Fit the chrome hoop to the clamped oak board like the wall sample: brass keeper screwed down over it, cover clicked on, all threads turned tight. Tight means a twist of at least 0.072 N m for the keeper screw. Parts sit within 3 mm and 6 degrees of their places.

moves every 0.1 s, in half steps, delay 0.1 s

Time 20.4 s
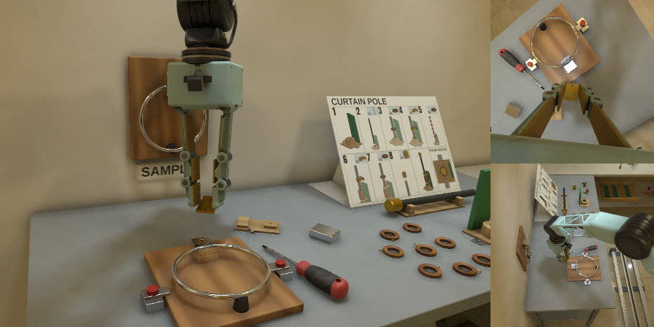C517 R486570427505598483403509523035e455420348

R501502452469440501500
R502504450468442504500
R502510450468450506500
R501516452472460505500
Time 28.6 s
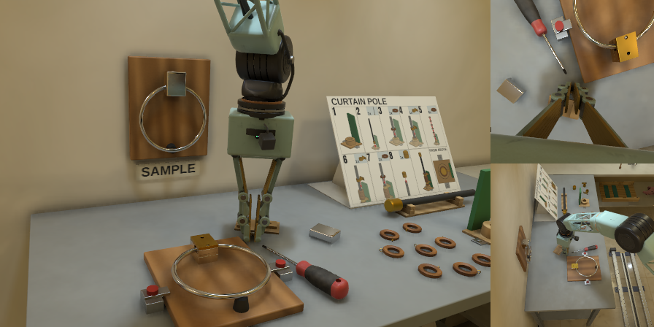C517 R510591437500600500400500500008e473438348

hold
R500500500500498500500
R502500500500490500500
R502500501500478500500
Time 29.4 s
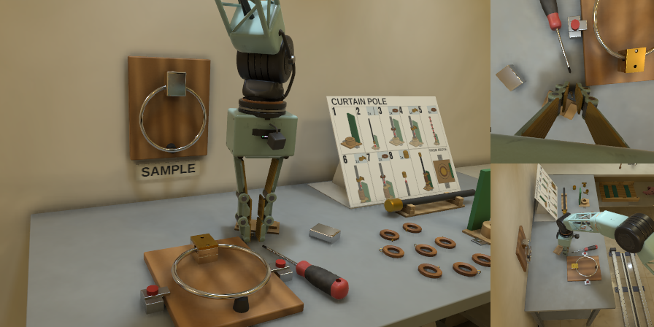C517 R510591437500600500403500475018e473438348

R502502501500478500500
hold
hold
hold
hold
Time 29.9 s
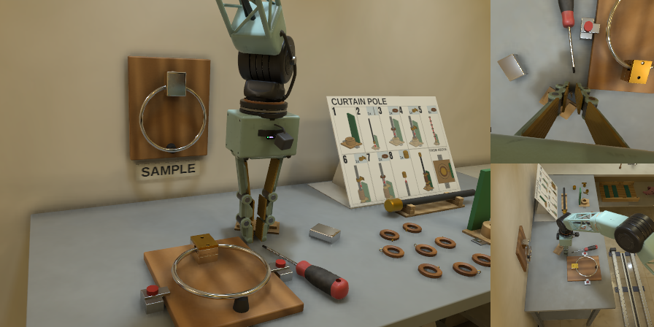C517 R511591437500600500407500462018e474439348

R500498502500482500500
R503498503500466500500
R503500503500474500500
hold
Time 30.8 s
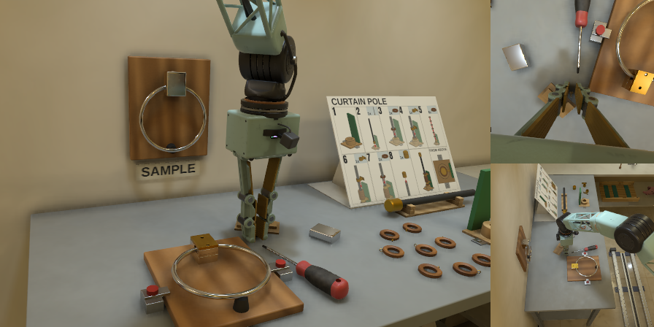C517 R511591438500600500415500447018e474439348

hold
hold
hold
R500488500
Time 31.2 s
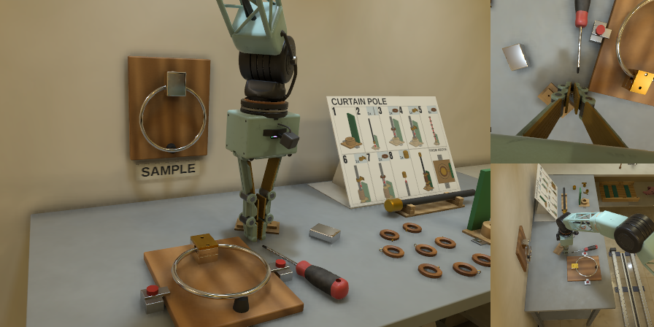C517 R511591438500600500415500448008e474440348

R500470500500500498500
R497450497493494489500
R494438493483484473500
R487436487474476459500
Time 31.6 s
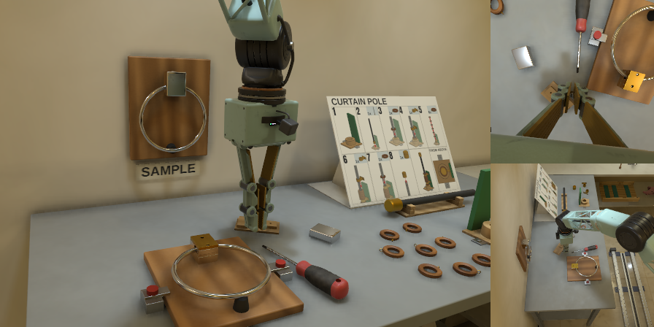C517 R511585437502600499416502446008e472435347

R476440479467472448500
R469458473464470443500
R462470470463470441500
R461484468465470441500
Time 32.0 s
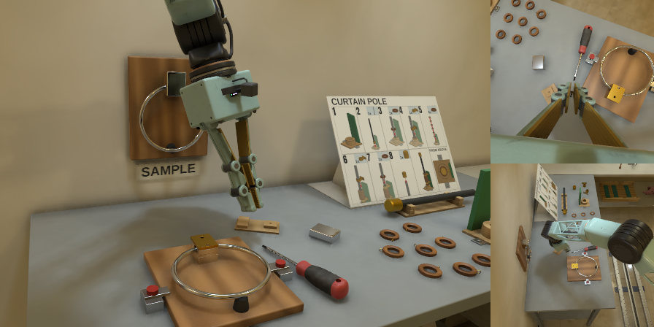C517 R507573433533593486430514429008e453428351

R461490468465468441500
R462496470467466440500
R462498470469464442500
R462498470472462445500
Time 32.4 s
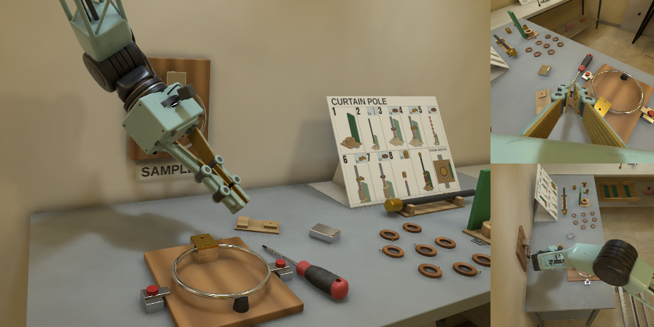C517 R500571426570569480456519412008e431432357

R460498469475458446500
R455500468476456452500
R453502466477454456500
R455508466479458464500
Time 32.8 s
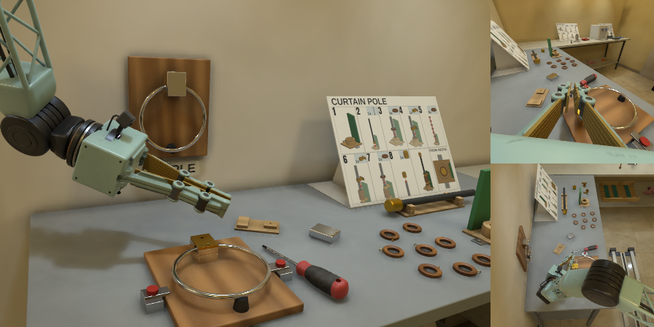C517 R490570418594533501497511401008e413438360

R457516467481464474500
R465522475488478484500
R480526486494492493500
R493522496
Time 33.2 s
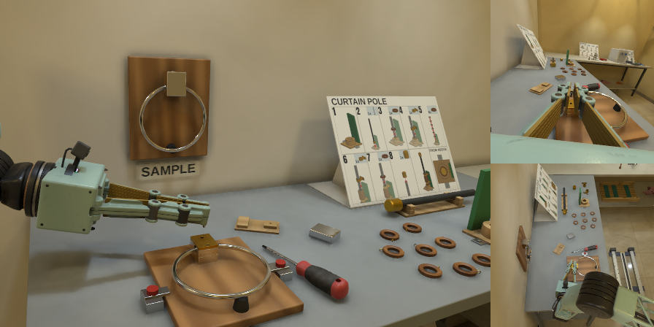C517 R483573412596519521521500402008e404444361

hold
R500502500
hold
hold
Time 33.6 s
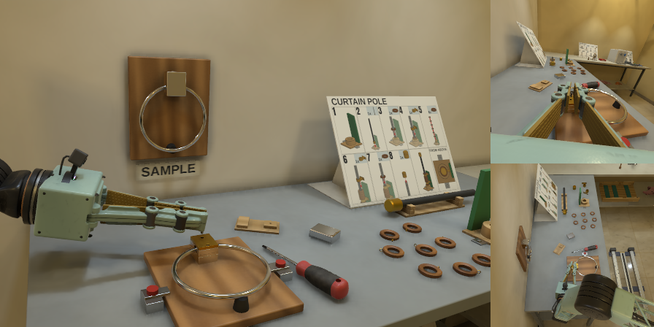C517 R482575412596518520521499402008e403447362

hold
R500502498
R500506498
R500508500
R500510500
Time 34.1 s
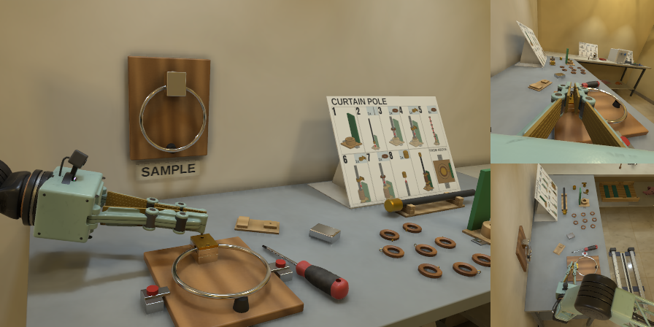C517 R482576411596518520521499402008e403447362

R500510500
R500510500502498500500
R500508500
R500508500
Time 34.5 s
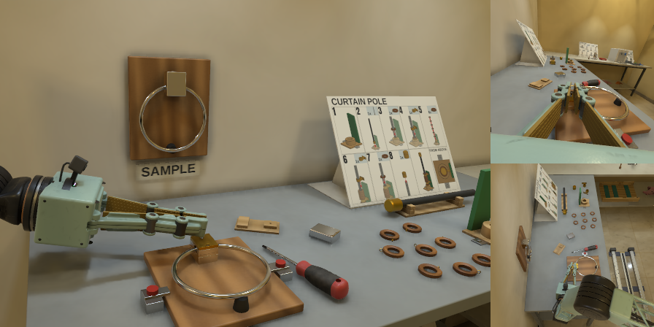C517 R482578411596518520521500402008e403449362

R500508500
R500510500
hold
R500504500
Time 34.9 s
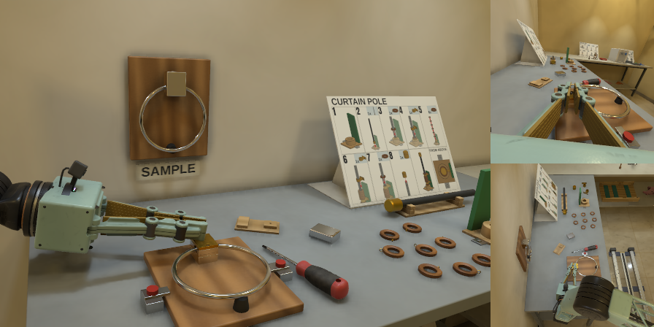C517 R482580411596517521521500402008e403451363

hold
hold
R500504500498500500511
R500502500
hold
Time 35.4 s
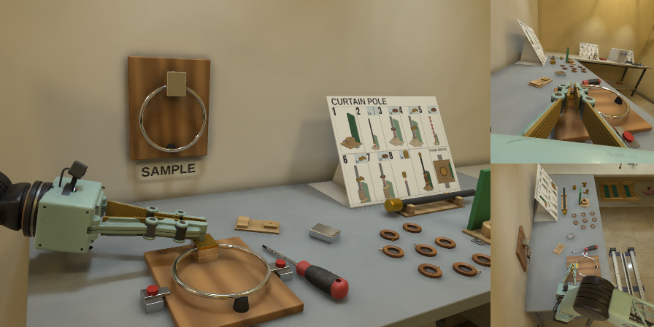C517 R482580411596517521521499402013e403451363

R500500500500500502500
hold
R500496500
R502484501498502500500
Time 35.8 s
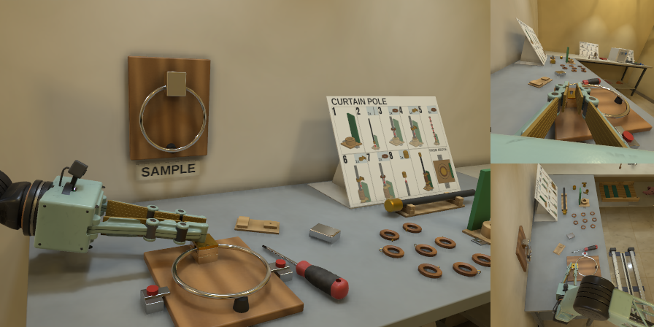C517 R482580411596518521521500402019e403451363

R502474501492504502500
R502478500481510509500
R500488498471516515500
R501492498462520523500
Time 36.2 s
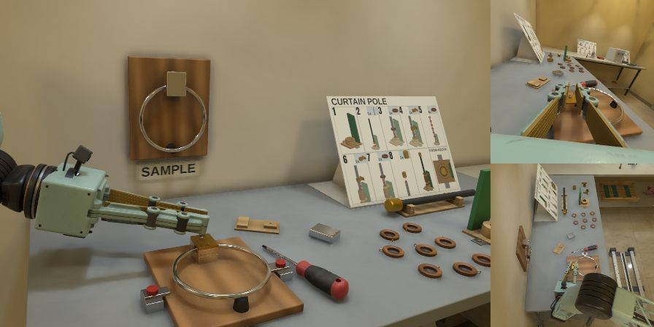C517 R482576411596523514517491402019e403446362

R502494500458520533500
R502496500460516540500
R500496500464510546500
R502496500467504551500
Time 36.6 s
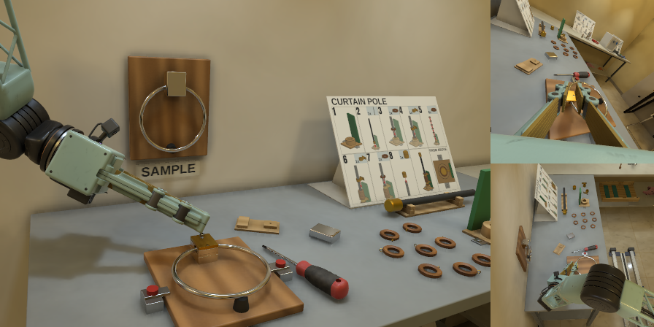C517 R482575411591542495509468406019e408436359

R502496501470500555500
R504498501475496558500
R504498501479492559500
R504498501485488557500
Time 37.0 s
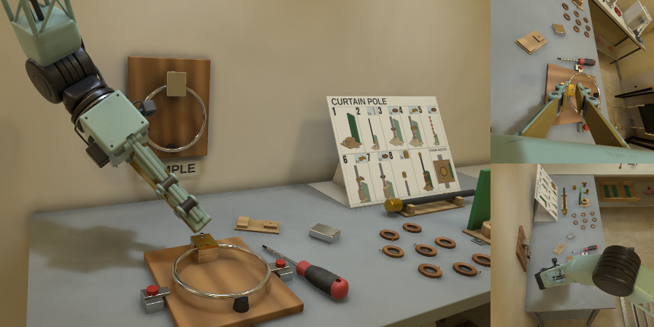C517 R482574411568571481527451417019e420424355

R504500501491484558500
R504500499495480557500
R506498501501478553500
R506500501506478550500
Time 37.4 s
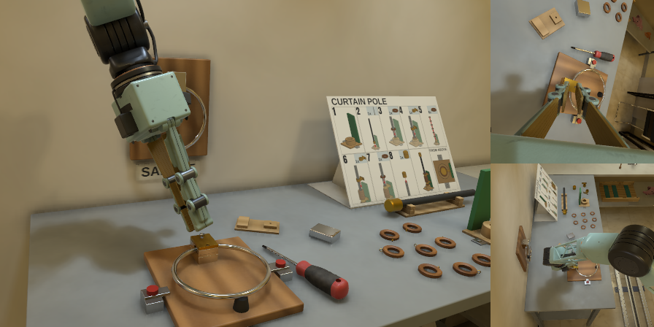C517 R483574411540590481555460427019e435413349

R506502501510476549500
R506502501513474544500
R507502502516474539500
R506502501516478531500
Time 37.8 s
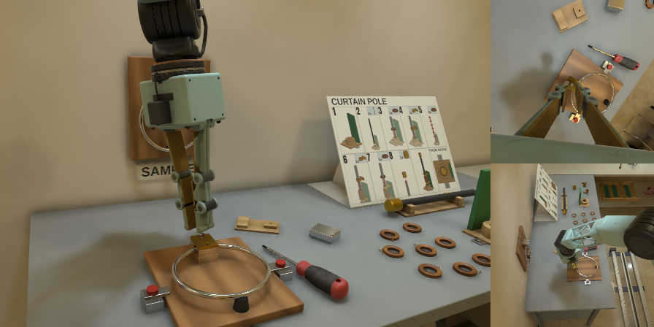C517 R484574412514599491576484438019e449406342

R508506498514484523500
R506516499510490514500
R508524498
R506524501501500504500
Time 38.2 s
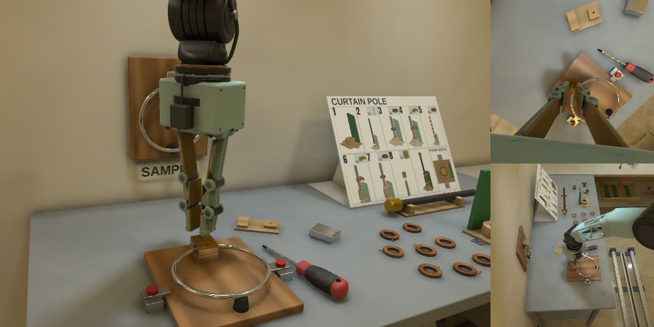C517 R485576412501600500584499446019e458404338

R504518499
hold
hold
hold
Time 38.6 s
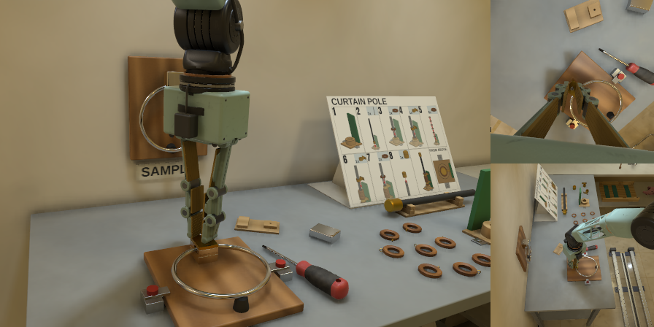C517 R486579412500600500584500446019e460406339

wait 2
R493500504500500500497
R485498506
R480498494
R481498480
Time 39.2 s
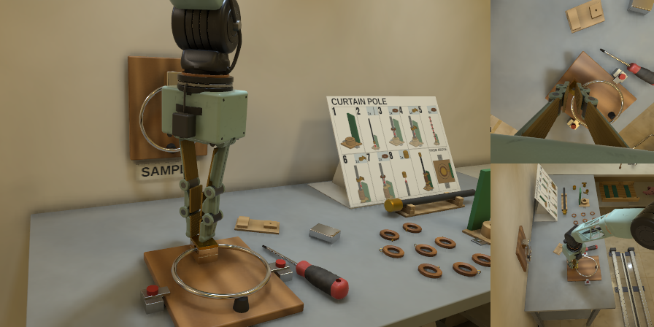C517 R485579413500600500584500446016e460406339

R494498475
R514500482
R534498512
R537500541
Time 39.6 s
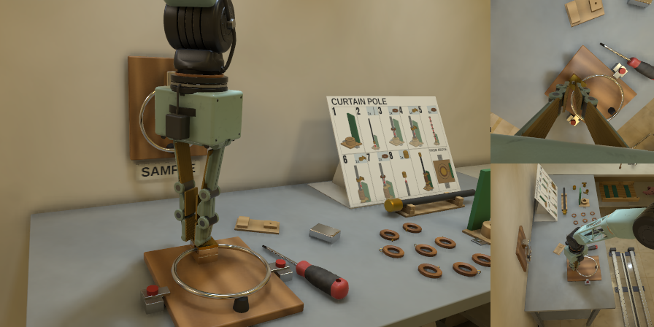C517 R484579409501600500584500446016e459403337

R517500545
R491498529
R465498490
R463500459
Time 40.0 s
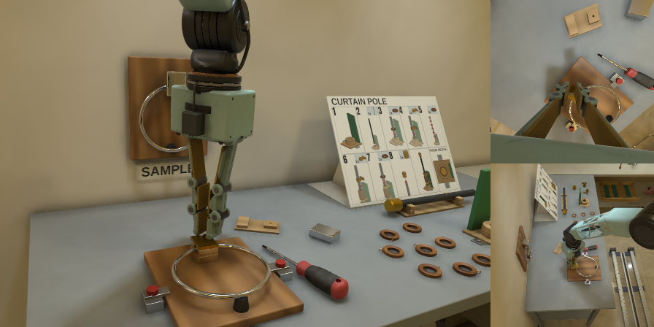C517 R487579416499600499584500446016e461409340

R483500455
R508498473
R531498511
R537500541
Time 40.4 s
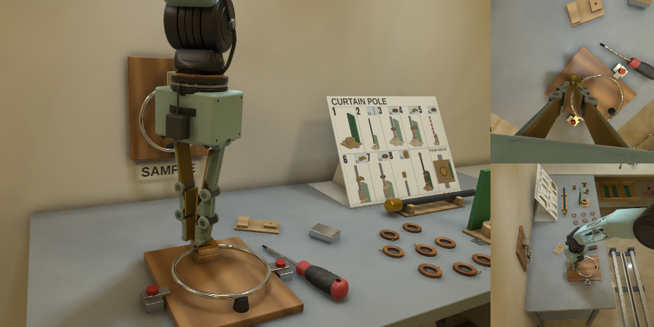C517 R484579409501600501584500446016e459403337

R517502545
R490502525
R466500488
R465500459
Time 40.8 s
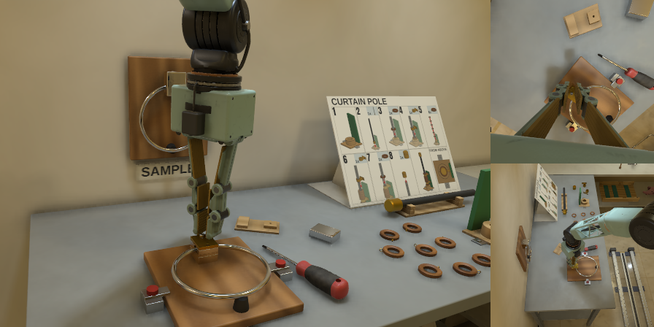C517 R488579415499600499584500446016e461409340

R481498457
R510500475
R531502511
R537500541
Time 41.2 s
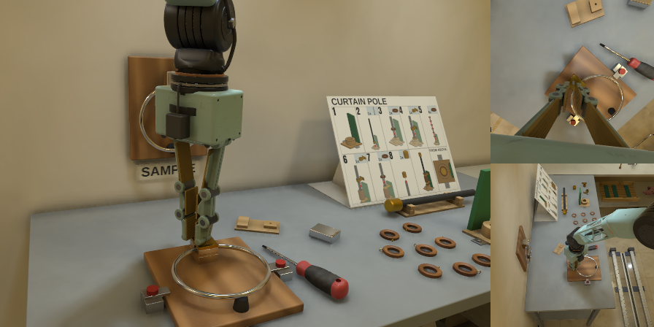C517 R484579409501600501584500446016e459403337

R517502545
R488502526
R466500488
R465500457
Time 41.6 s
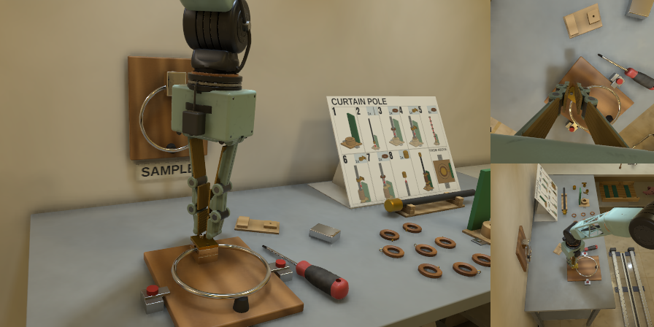C517 R487579416499600499584500446016e461409340

R483500457
R510500475
R531500511
R537500541
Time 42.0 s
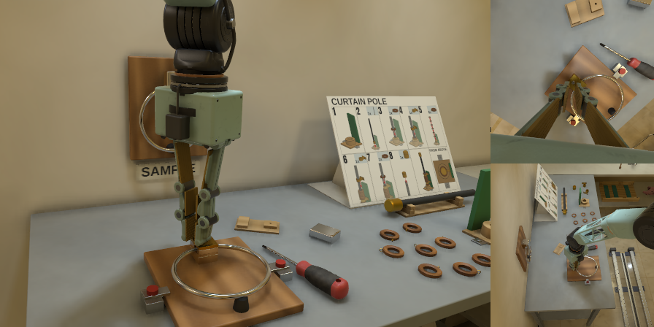C517 R484579409501600501584500446016e459403337

R517502543
R492502525
R477500499
R479502480
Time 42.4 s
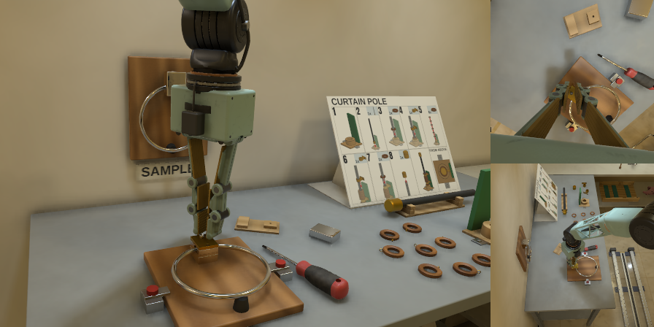C517 R488579415500600499584500446016e461408340

R476500471
R478500470
R494502475
R510502483
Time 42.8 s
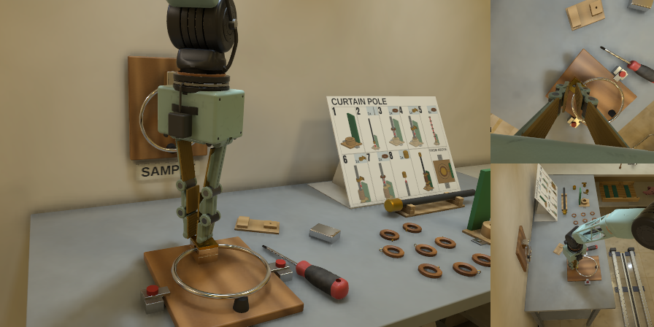C517 R484579411501600500584500446016e459404338

R521500503
R521498520
R524500529
R519502528
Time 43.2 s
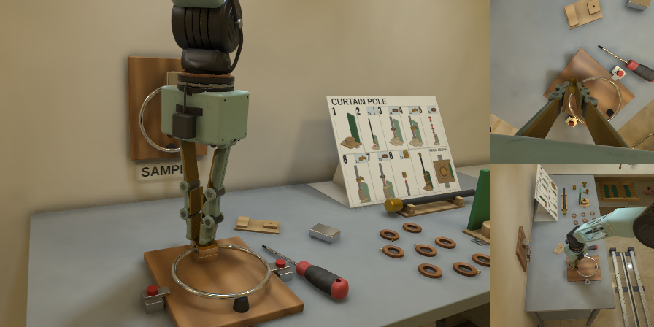C517 R486579411500600500584500446016e461405338

R504502526
R488500517
R479500497
R479500480
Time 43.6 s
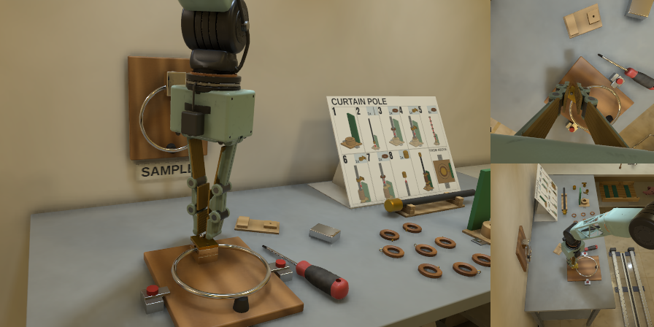C517 R487579416500600499584500446016e461409340

R477500473
R478500470
R493500473
R510500483
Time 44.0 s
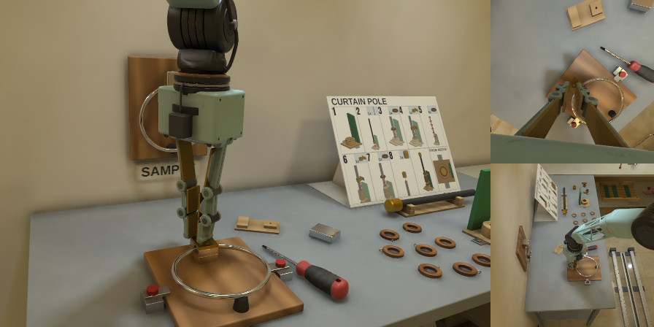C517 R484579411500600500584500446017e459404338

R521500503
R521500520
R522500530
R520502530
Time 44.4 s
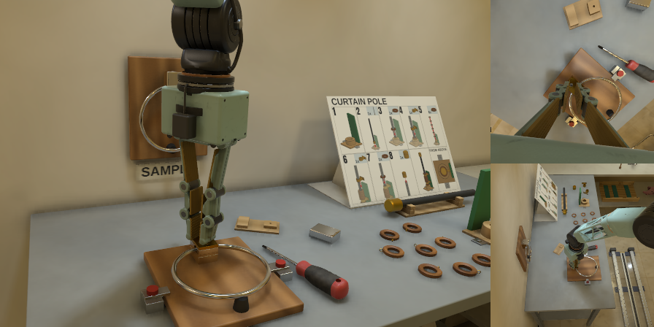C517 R486579411500600500584500446016e461405338

R506502525
R487500515
R477498497
R479500480
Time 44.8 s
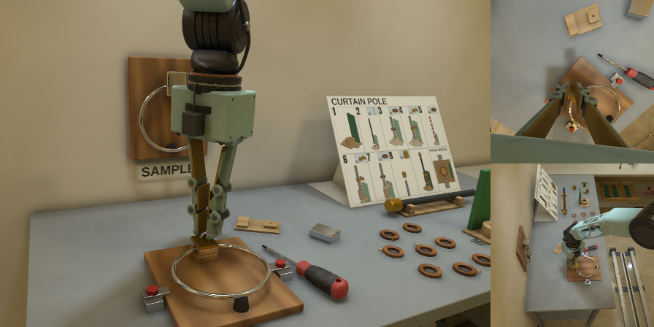C517 R487579416499600499584500446016e461409340

R476500471
R478500470
R494500475
R510500483
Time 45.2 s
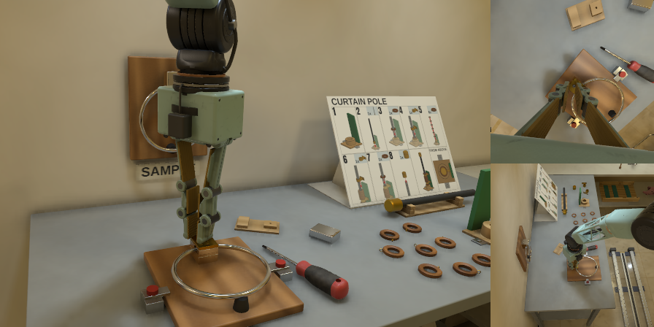C517 R484579411501600500584499446017e459404338

R521500501
R523500519
R522500530
R519500528
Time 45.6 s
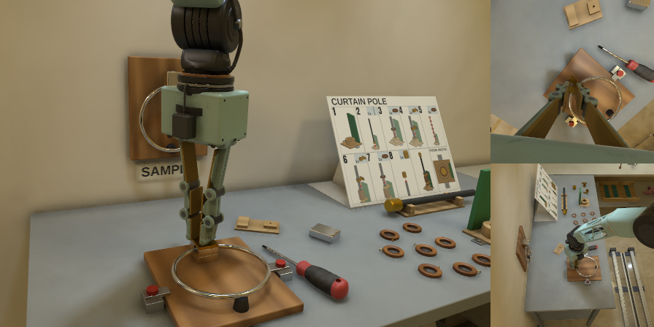C517 R486579411500600500584500446016e461405338

R504500526
R490500517
R479500497
R481500482
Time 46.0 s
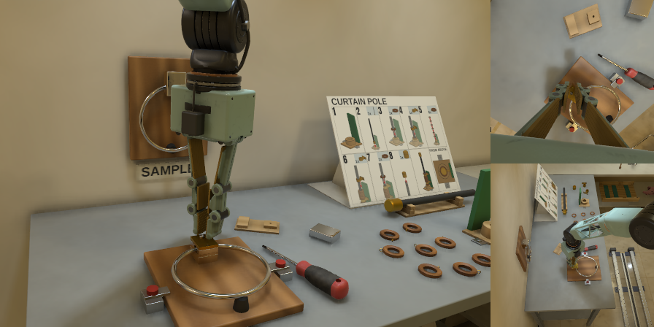C517 R488579415499600499584500446016e461408340

R489492480
R499484488
R494486501
R484498510
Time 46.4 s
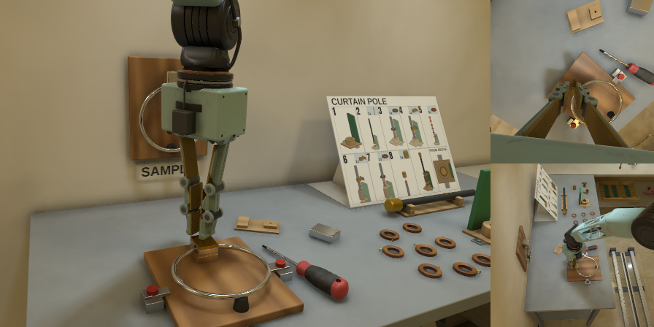C517 R485577413500600500584500446016e460405338

R486508510
R495508503
R500508500
R500508500
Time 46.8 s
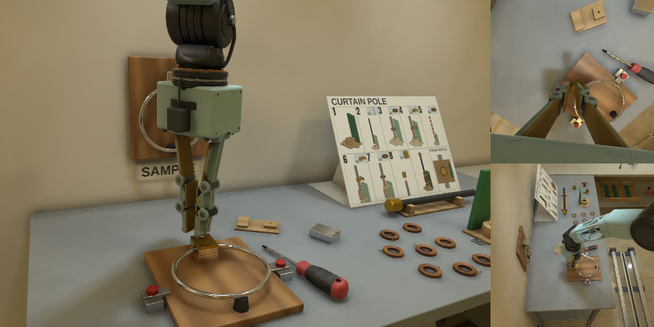C517 R483577414500600500584500446016e458406339

hold
hold
R500498500
R502496500
R511494493
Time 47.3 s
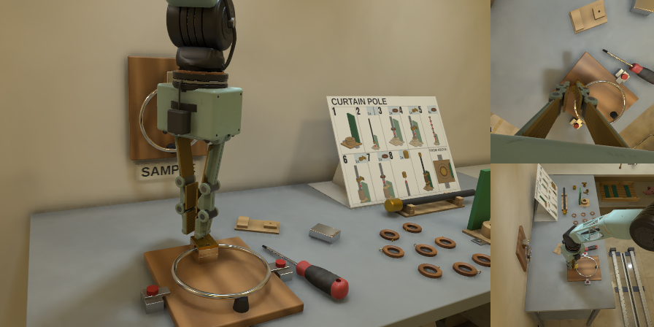C517 R483578414500600500584500446016e458406339

R518498488
R514504490
R505510497
R502508500
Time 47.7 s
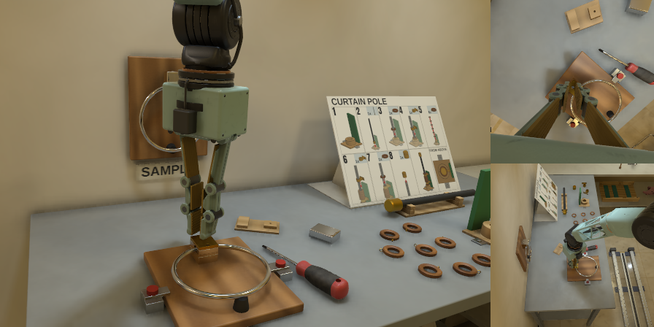C517 R486577412500600500584500446016e460405338

R500504500
hold
hold
hold
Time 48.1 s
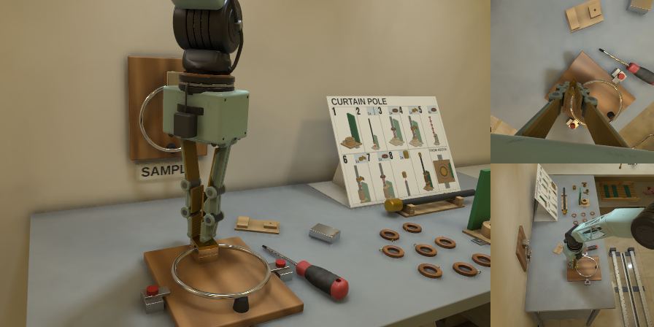C517 R486579412500600500584500446016e460406338

R500500500500502500484
R500500500500508500500
R500502500500520500500
R500504500500534500500
R500504500500554500500
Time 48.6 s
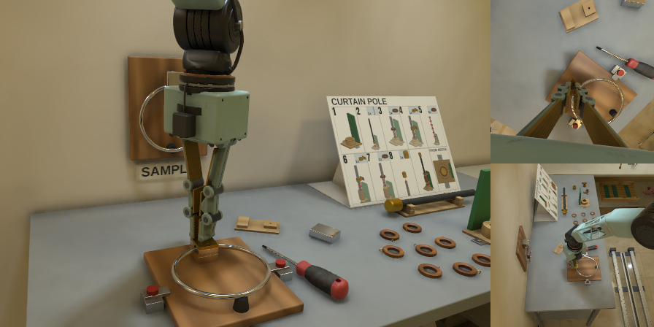C517 R486579412500600500578500437008e460406339

R500504500500570500500
R500504500500580500500
R500504500500582500500
R498504500500582500500
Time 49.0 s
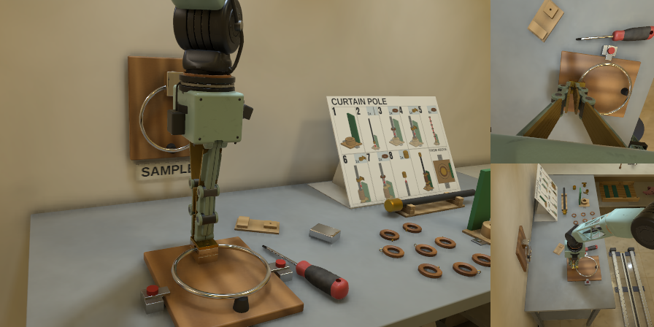C517 R486579412500600500543500410007e460406339

R498504500500582500500
R500504500500580500500
R500504500500582500500
R500502500500582500500
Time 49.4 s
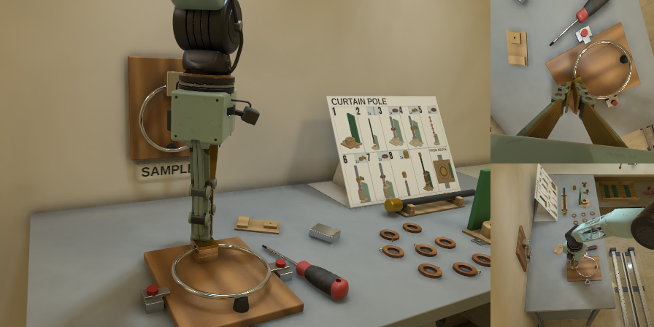C517 R486579412500600500484500401007e460406339

R500502500500582500500
R500502500500582500500
R500502500500580500500
R500502500500580500500
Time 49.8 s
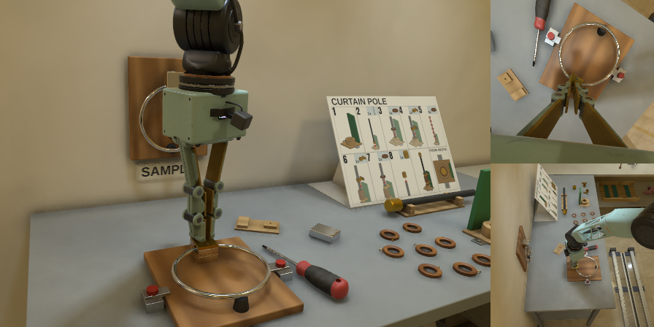C517 R486579412500600500425500434008e460406339

R500502500500582500500
R500502500500580500500
R500502500500580500500
R500502500500580500500
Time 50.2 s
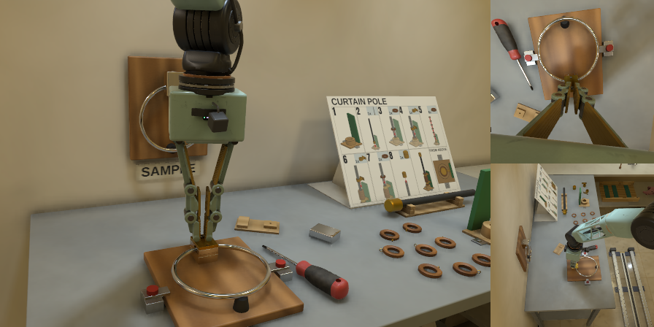C517 R486579412500600500401500488007e460406339

R500502500500582500500
R500502500500582500500
R500502500500580500500
R500502500500580500500
